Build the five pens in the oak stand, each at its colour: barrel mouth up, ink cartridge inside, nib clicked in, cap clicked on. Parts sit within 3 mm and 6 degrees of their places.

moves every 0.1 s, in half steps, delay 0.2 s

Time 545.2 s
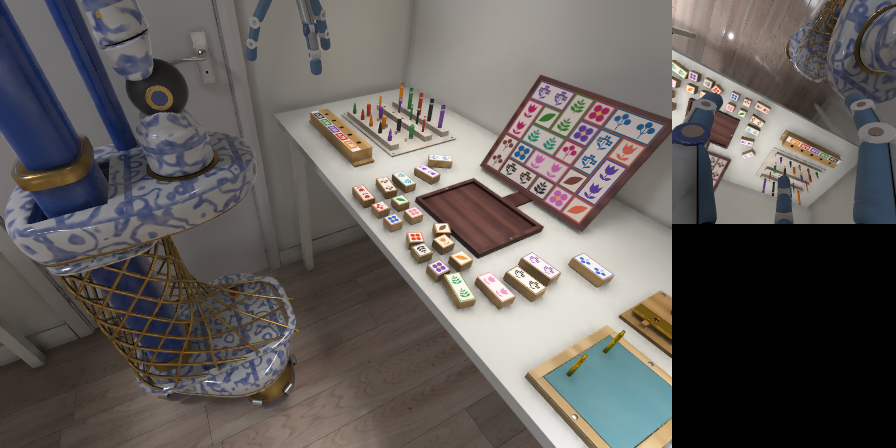C541 R482539411500600500457500590142t500418647i571541647m429541647e401473415

hold
R500494500
R500480500e500482500
R500464500e500464500
R500452500e500454500
R500448500e500456500
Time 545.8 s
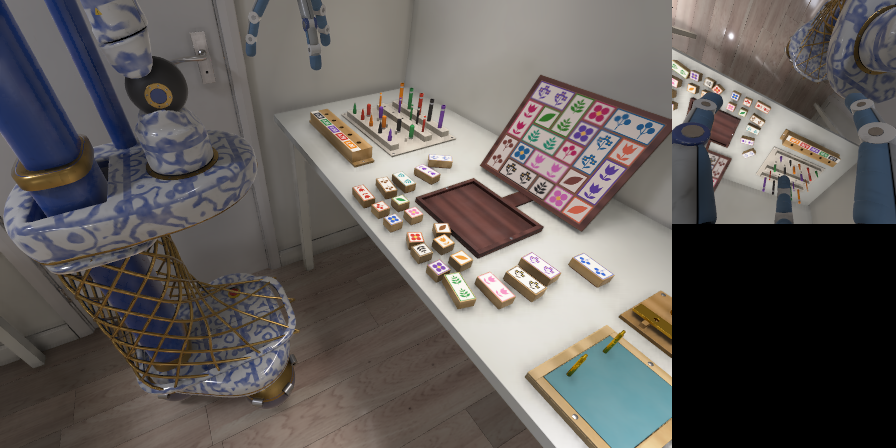C541 R482534411500600500457500590142t500418647i571541647m429541647e401470415

R500450500e500458500
R500458500e500458500
R500464500e500458500
R500474500e500460500
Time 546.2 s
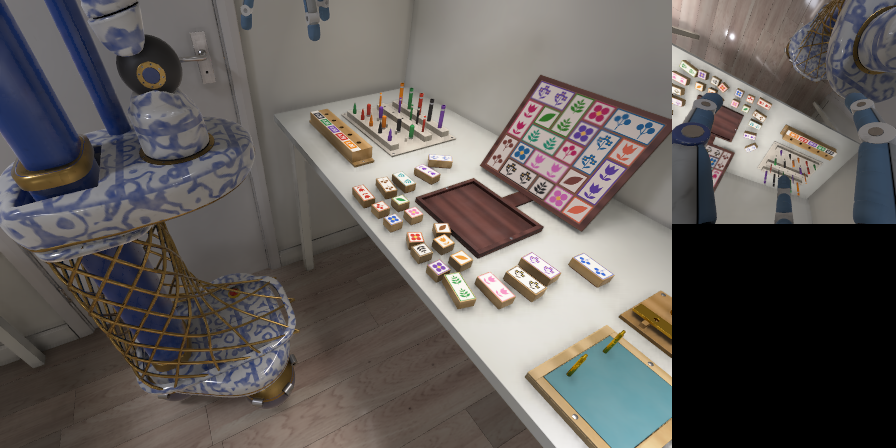C541 R482525411500600500457500590142t500418647i571541647m429541647e401463415

hold
hold
hold
hold
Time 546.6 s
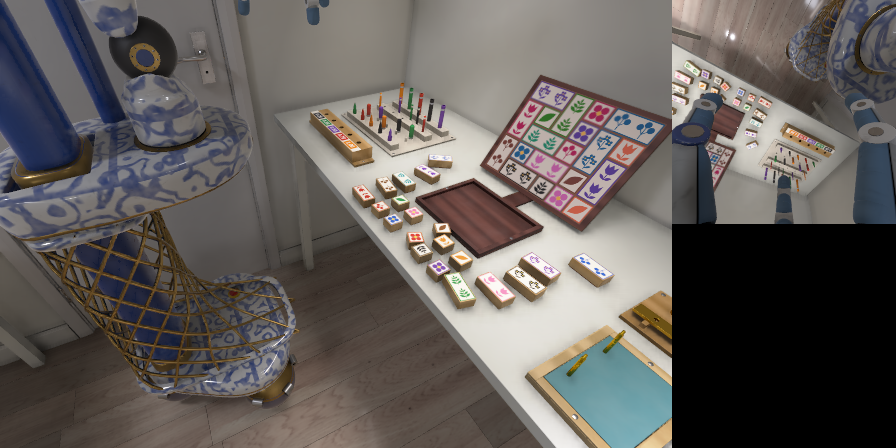C541 R482521411499600500457500590142t500418647i571541647m429541647e401455415

hold
B501500500
B507500500
B517501500
B527502500
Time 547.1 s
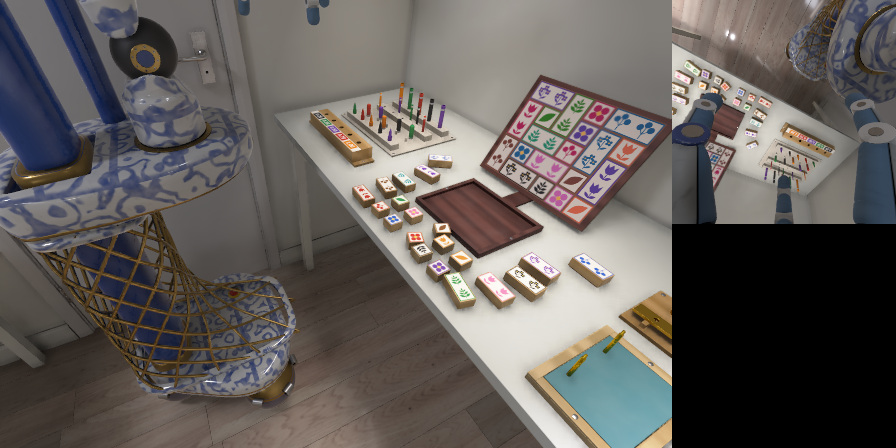C541 R482521411500600500457500590142t500418647i571541647m429541647e402456416

B535503500
R502500501 B540503500
B543503500
B544502500
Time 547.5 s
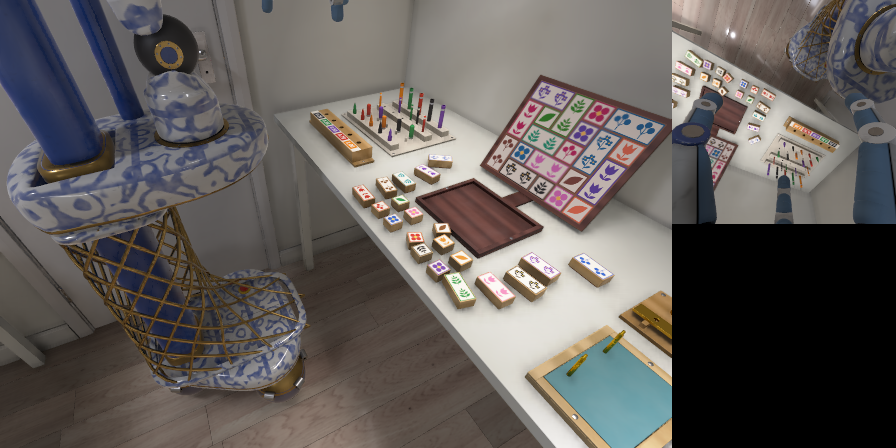C541 R494521418500600500457500590142t500418647i571541647m429541647e414456422

B542502499
B538502499
B531502500
B523502500
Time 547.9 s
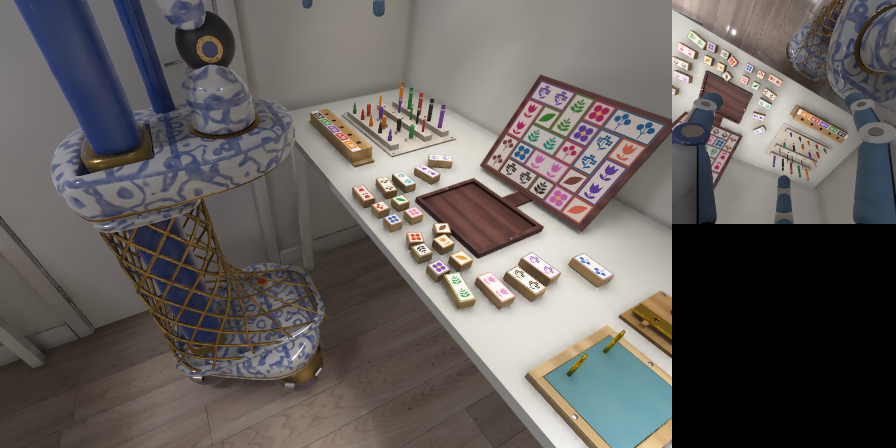C541 R510521426499600500457500590142t500418647i571541647m429541647e429456431

B513501500
hold
hold
hold
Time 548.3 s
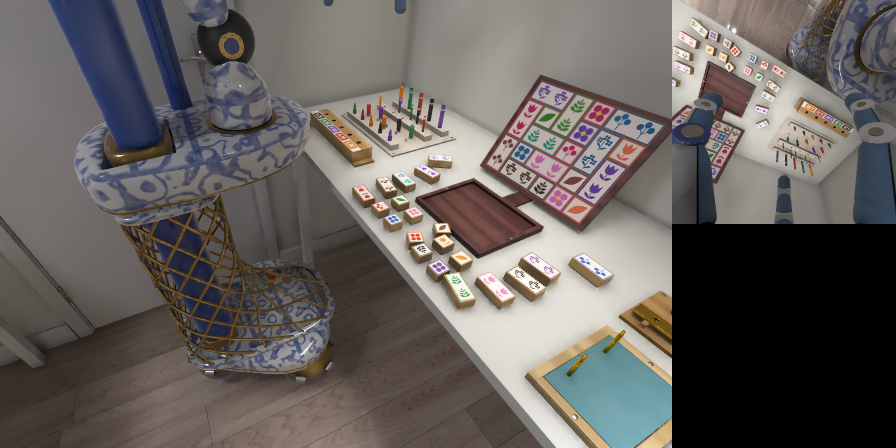C541 R516521430499600500457500590142t500418647i571541647m429541647e435456434

hold
hold
hold
R507508511500502500500t500502500i498499500m502499500
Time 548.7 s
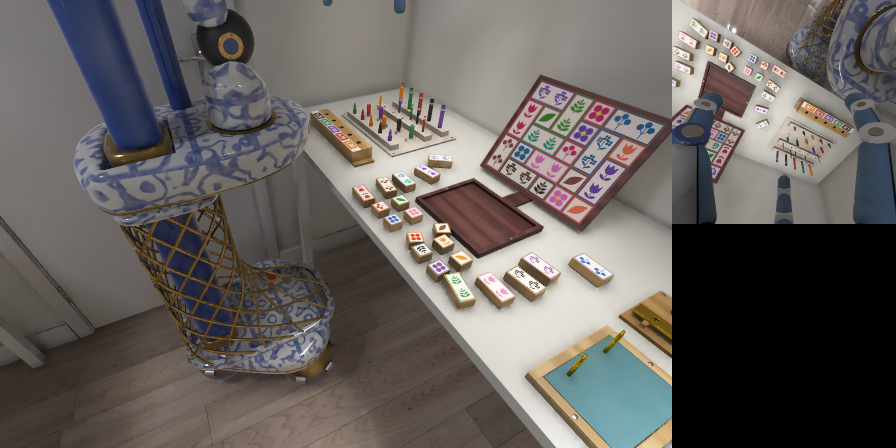C541 R515521429500600500457500590142t500418647i571541647m429541647e435456434

R518520526500504500500t500508500i493496500m507496500
R530534545500508500500t500512500i490494500m510494500
R538546559500510500500t500511500i490495500m509495500
R545552568500510500500t500509500i491495500m509495500
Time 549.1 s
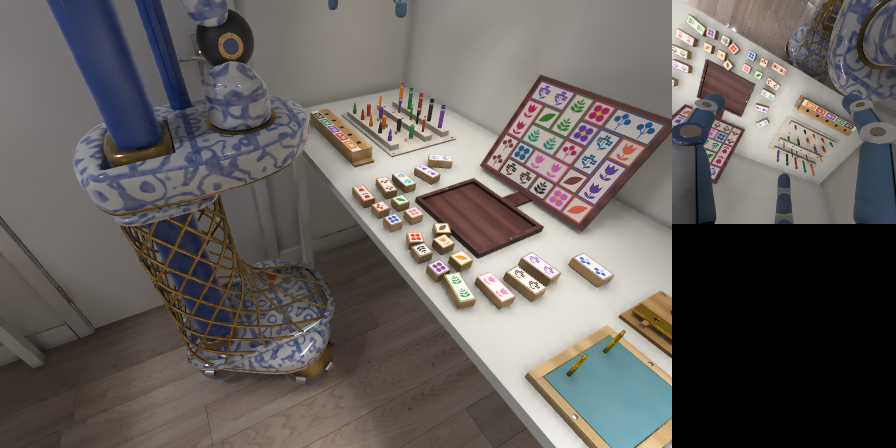C541 R519525434499600500460500592133t500425647i564537647m436537647e438455436

R548554571501512498500t500506500i491495500m509495500
R548556571501512498500t500505500i491494500m509495500
R546556572503512499500t500505500i491495500m509495500
R548556573503512499500t500506500i491494500m509495500
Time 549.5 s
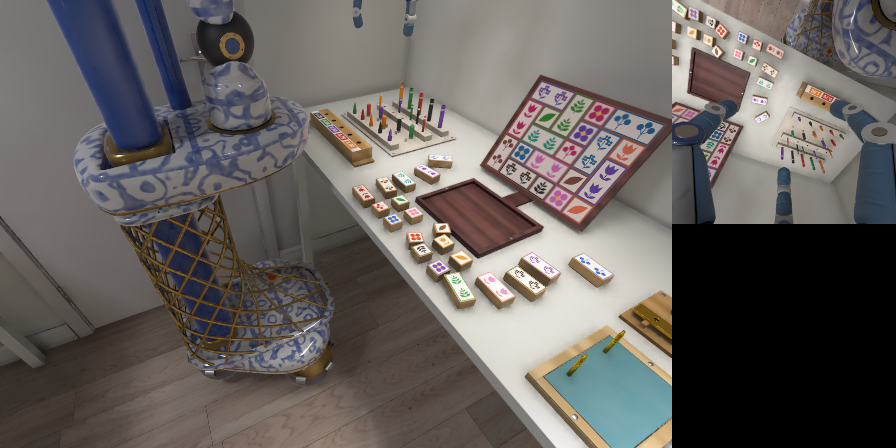C541 R528536449499600499468500595110t500435647i553531647m446531647e450455442

R548556573501512498500t500507500i490495500m509495500
R548556573501512498500t500508500i490494500m510494500
R548556573501512498500t500508500i490494500m510494500
R548556573501512498500t500508500i490494500m510494500
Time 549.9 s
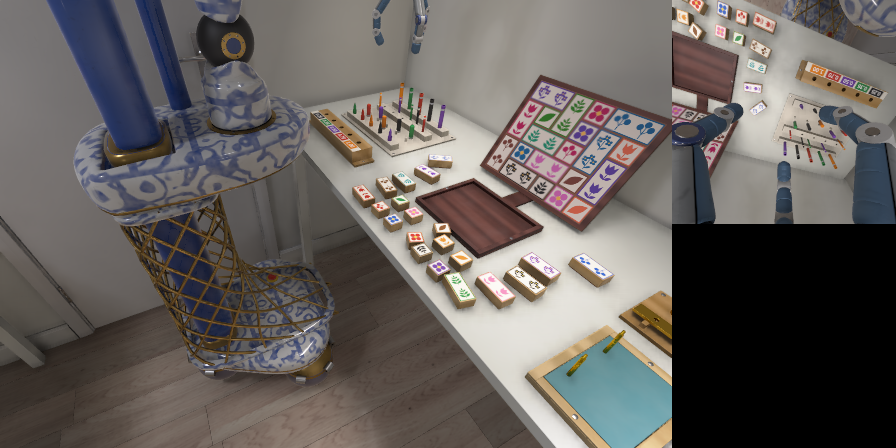C541 R538548464499600500476500597088t500443647i543525647m457525647e463458451

R548556573501512498500t500508500i489494500m510494500
R546556571503512499500t500509500i489494500m511494500
R548556571503512499500t500511500i489494500m511494500
R548556571501512498500t500512500i489493500m511493500
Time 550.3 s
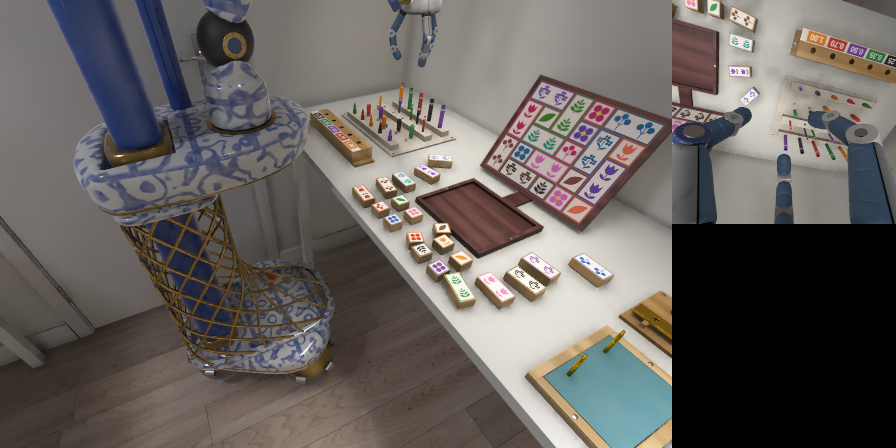C541 R548560479499600499485500599064t500453647i531518647m468518647e477464461

R548556573501512498500t500513499i490494499m511493499
R548556573501512498500t500513499i494497499m506497499
R546556571503512499500t500513500i496498500m505497500
R546558571503512499500t500512500i498499500
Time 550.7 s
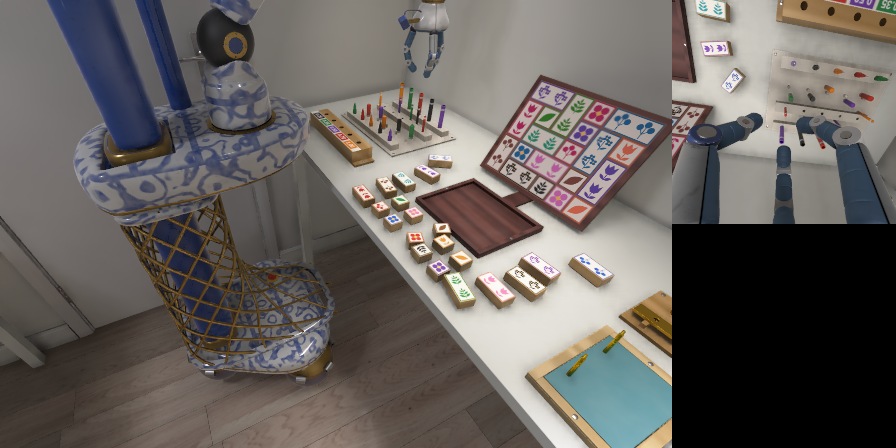C541 R558572494499600499494501600036t500468646i519511647m480511647e489475472

R546558571501512498500t500503498i492495497m508496497
R547556569501512496500t500516492i476486486m524486486
R544552565501512496500t500503499i497498498m503498498e535574543
R534542551501508498500t500514495i487493492m513492492e528564534
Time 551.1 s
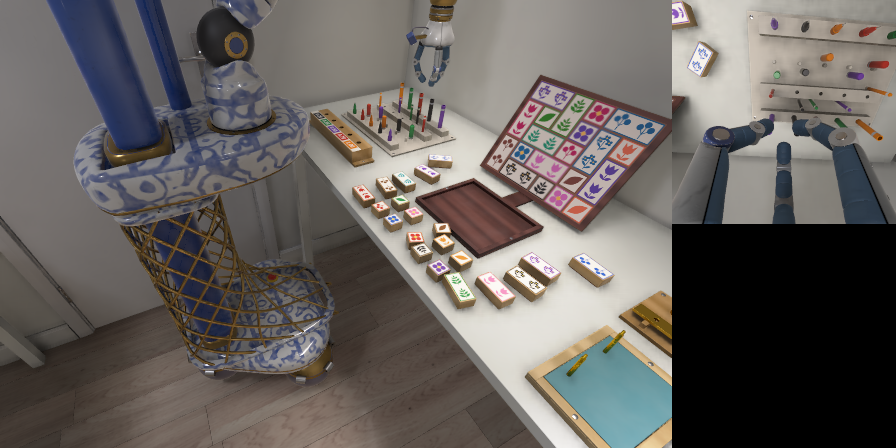C541 R567584508499600499502501600015t500479644i511506644m489507644e499489481

R525532537501506498500t500492505i511508506m489508506e520548522
R513516518t500495503e509524510
hold
hold
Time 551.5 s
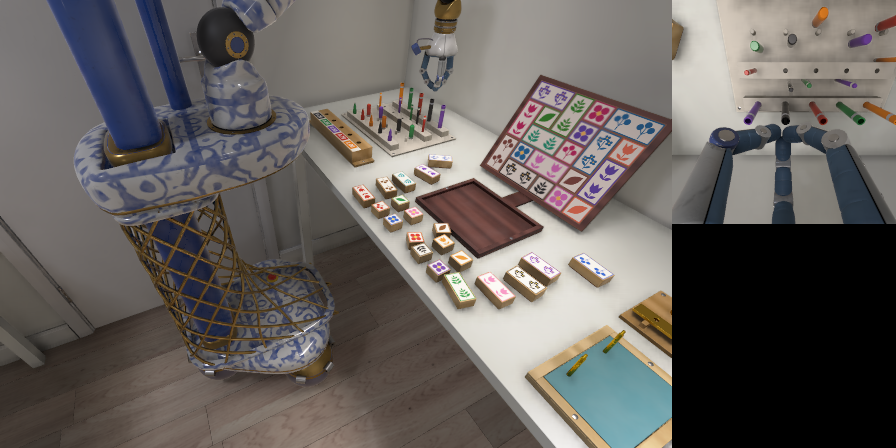C541 R573591516500600499507501600014t500482645i512507644m488507644e503500486

R500498500
R500500500
R498508499
R496518499
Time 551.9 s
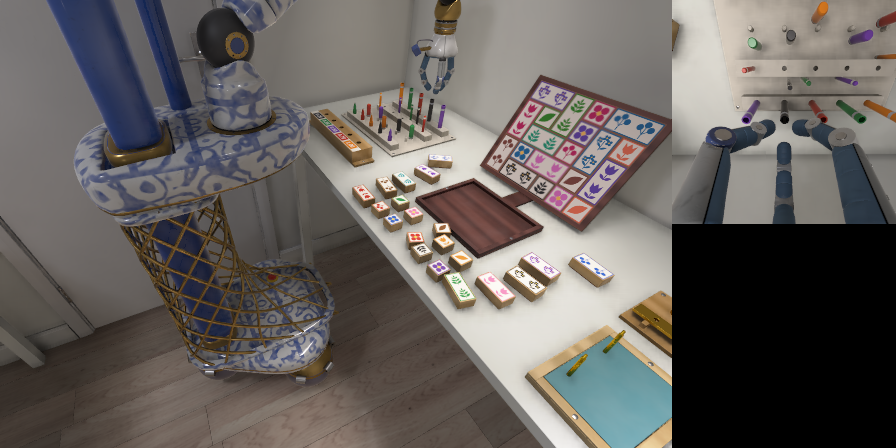C541 R573591516500600500507500600024t500480646i517510646m483510647e503500486

R496528499
R498532499
R500532500
R500528500
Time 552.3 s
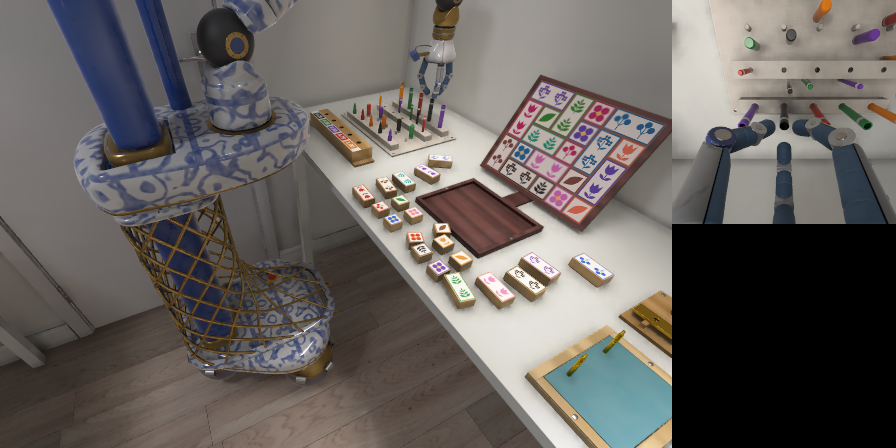C541 R572596516500600500507500600024t500480646i517510646m483510647e504501487

R500522500
R499516497
R501508498
hold
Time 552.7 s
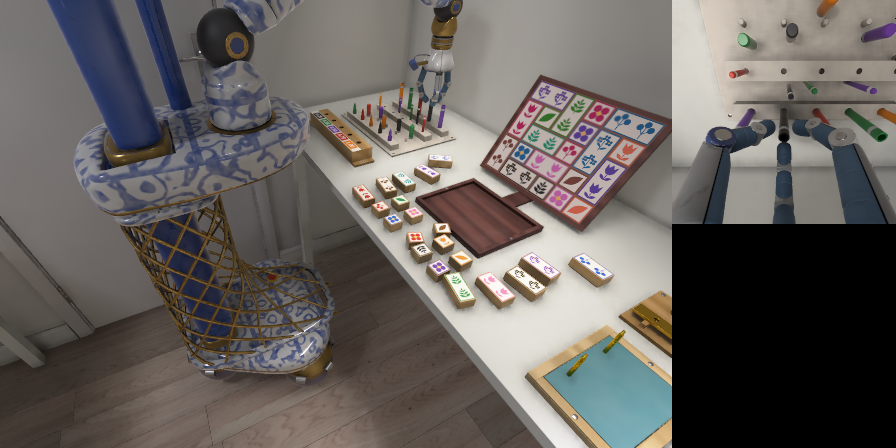C541 R572601516500600500507500600024t500480646i517510646m483510647e505504487

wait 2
Rt500504500i496497500m504497500
hold
Rm504497500
Rt500504501i497498500m504498500
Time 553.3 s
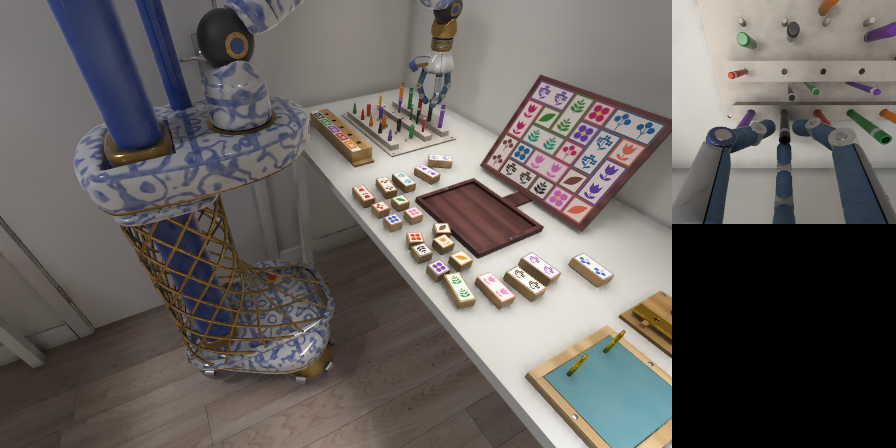C541 R572602516500600500507500600021t500482646i516509647m484509647e505504487

Rt500509496i487493493m513493493
Rt500501500i498499500m502499500
Rt500504498i495497497m506497497
Rt500510496i489494494m511494494
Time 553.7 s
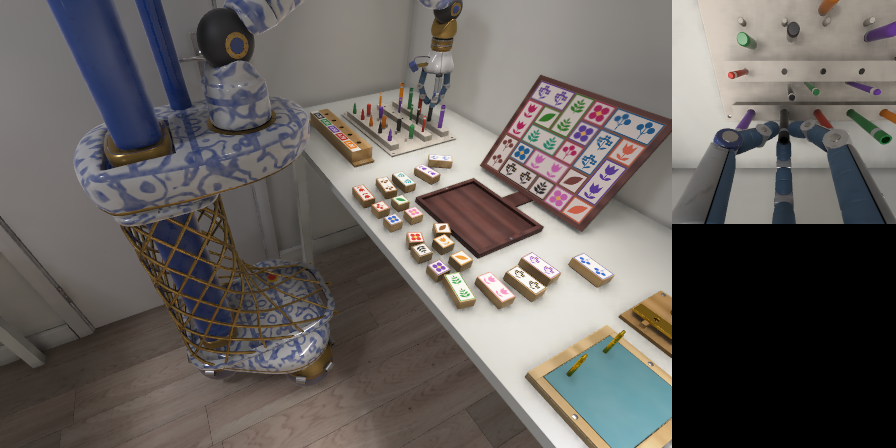C541 R572602516500600500507500600009t500487646i511506646m490506646e505504487

Rt500517491i480489486m520488486
Rt500517491i480488486m520488486
R500490500t500514492i482490488m518489487
R500474500t500512493i483491489m516490489
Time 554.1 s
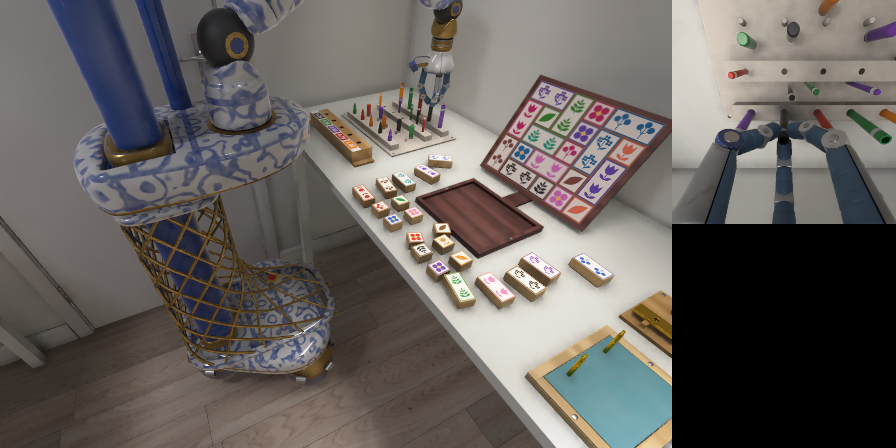C541 R572602516500600500507500600007t500488645i510505645m491506645e505504487

R496452500i484492490m515490490
R489428500t500511494i484492491m514490491
R471414502t500512494i484492490m515490490
R445414503t500513493i482491489m516489489
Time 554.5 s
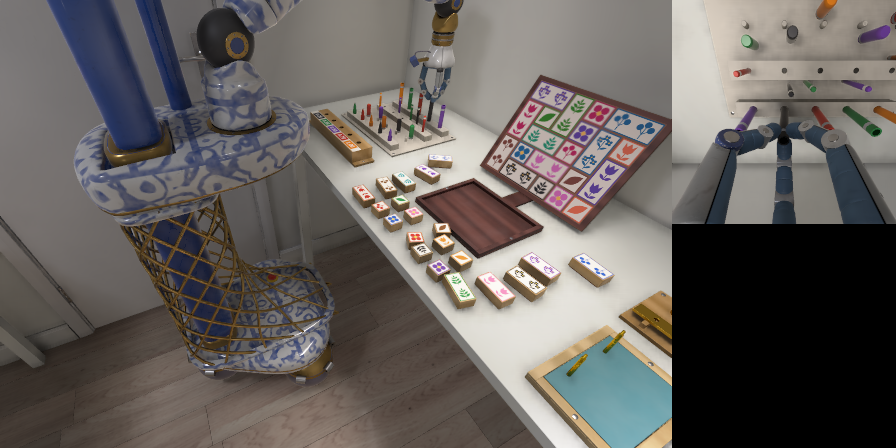C541 R572595516500600500507500600007t500488645i510505645m491506645e503499486

R421426505
R404446505
R393468507i484492490m515490490e424432493
R388484508e424442493
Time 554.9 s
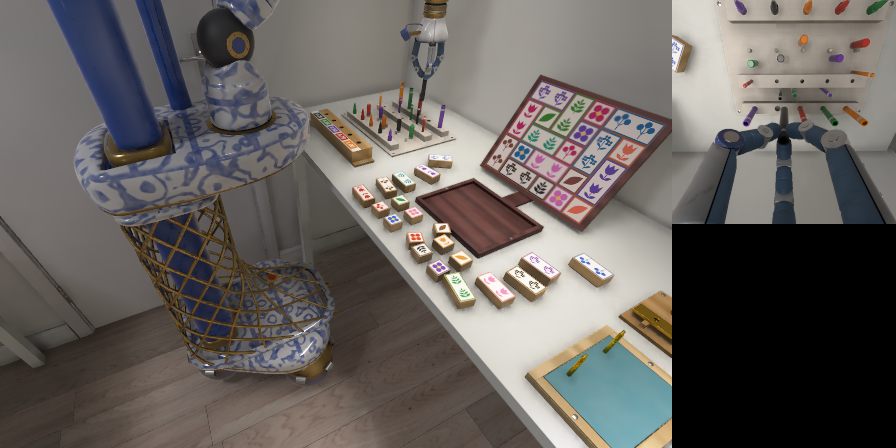C541 R560578517501600500507500600007t500488645i510505645m491505645e490482483

R386494509
R386502509
R386508507
R386512507
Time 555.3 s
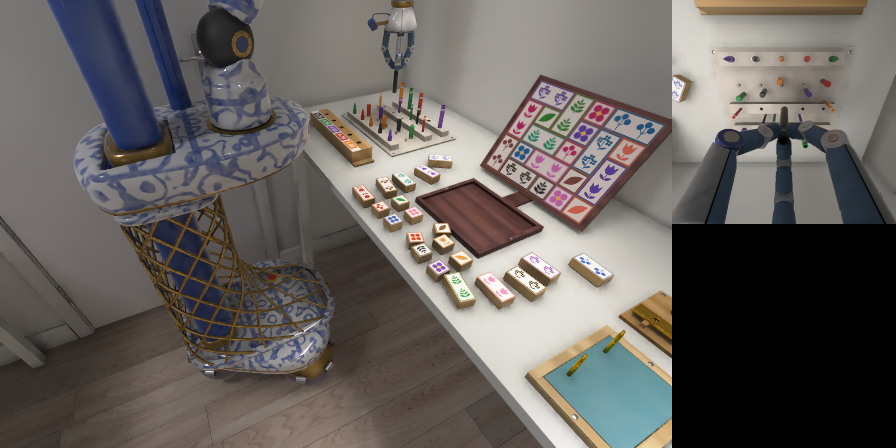C541 R536575519501600500507500600007t500488645i510505645m491505645e474471481

R386514507
R388518508t500512493
R392520509
R399522507
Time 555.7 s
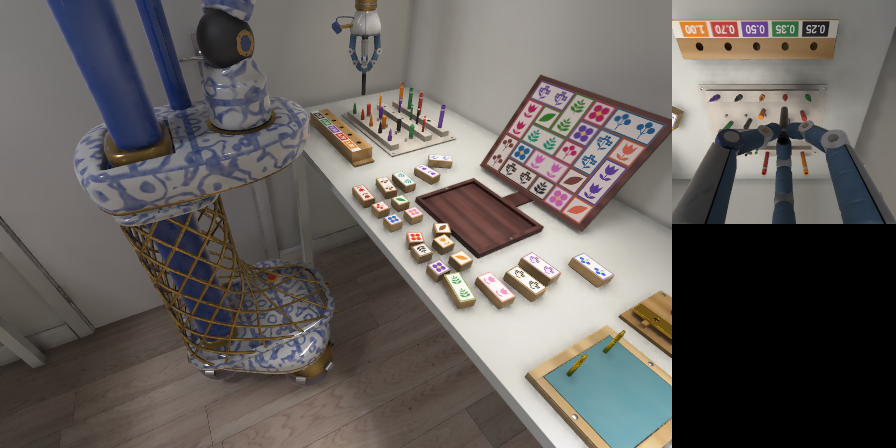C541 R516577520501600500507500600007t500488645i510505645m491505645e465466478

R412518506
R435512503t500514492i481490488m517488488
R461506502t500515492i480490487m518488487
R485504501
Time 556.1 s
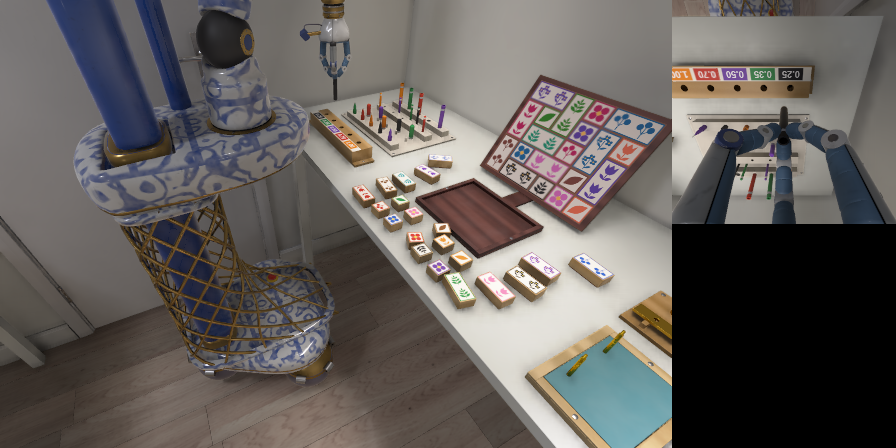C541 R493582521501600500507500600007t500488645i510505645m491505645e456463475

hold
hold
hold
R500514500
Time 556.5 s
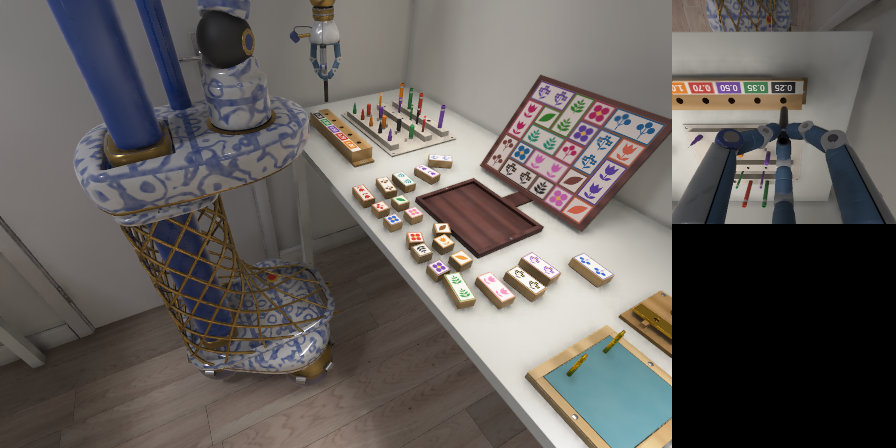C541 R490583522500600500507500600007t500488645i510505645m490505645e456463475

R501528498i482490487
R501538498
R500538500
R500532500
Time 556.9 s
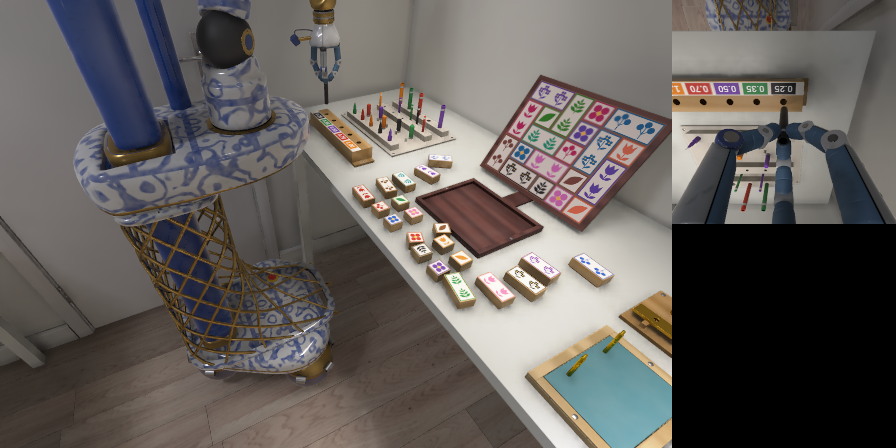C541 R490587521500600500507500600007t500488645i510505645m490505645e457464478

R502522501
R500514500e501506513
R500516500e501506513
R500526500e506512517
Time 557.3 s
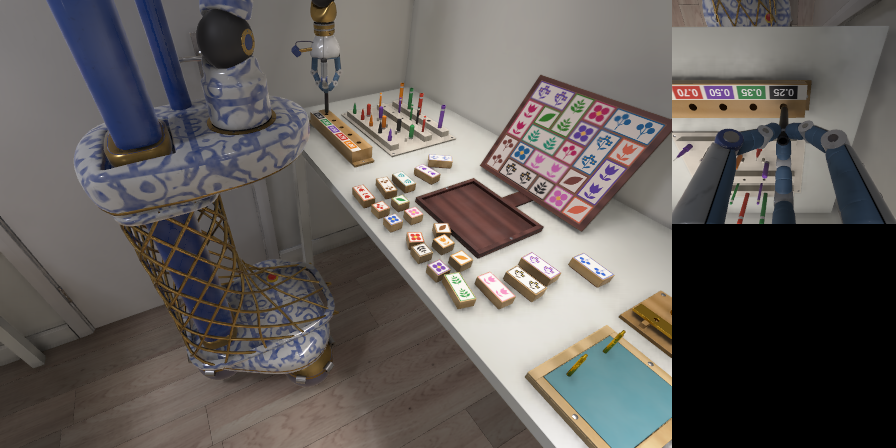C541 R490593522500600500507500600007t500488645i510505645m490505645e459466482

R501536498t500516491i480490487m519488486e512518524
R500540500t500519489i478488485m523487483e514518525
R500536500t500520488i478486484m525488482e513518522
R500526500t500521487i477484482m526488481e510514514
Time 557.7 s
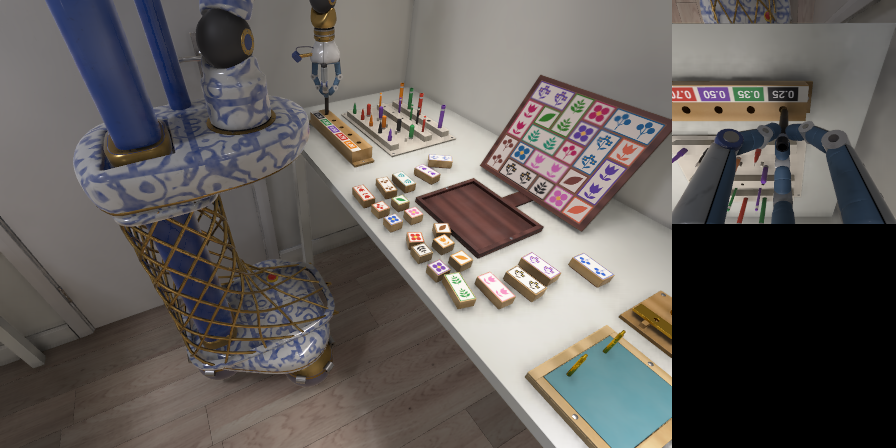C541 R490597522500600500507500600006t500488645i508506644m490503645e460469486

Re505508508
Rt500523486i479479481m524490483
Rt500514492i486487488m515494490
hold
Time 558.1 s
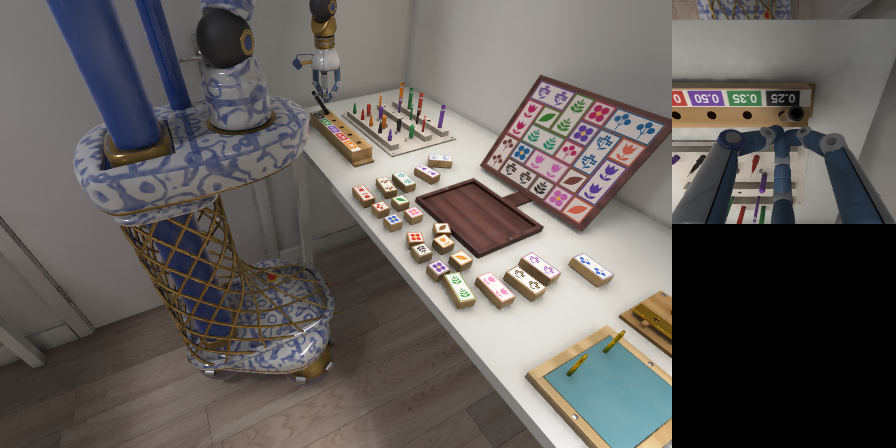C541 R490601522500600500507500600000t500491644i502506642m497499640e461470488

Rt500496503i508501504m492508506
hold
hold
Ri504499502
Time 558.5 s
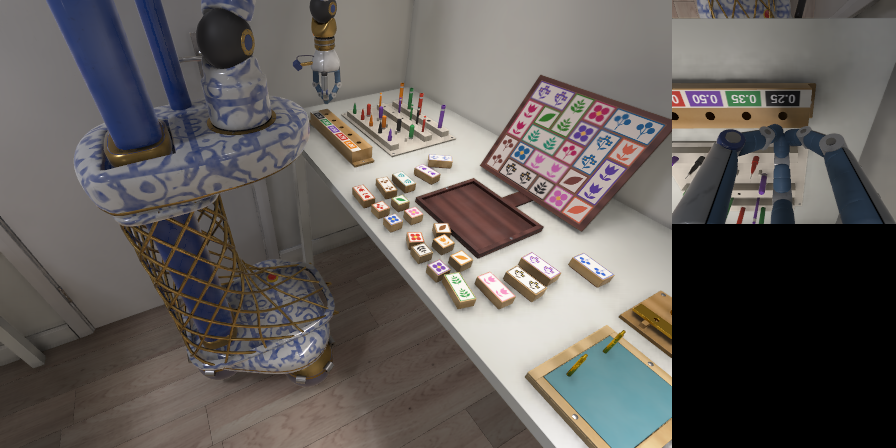C541 R490601522500600500507500600001t500489646i505508644m495500642e461470488

hold
hold
hold
hold
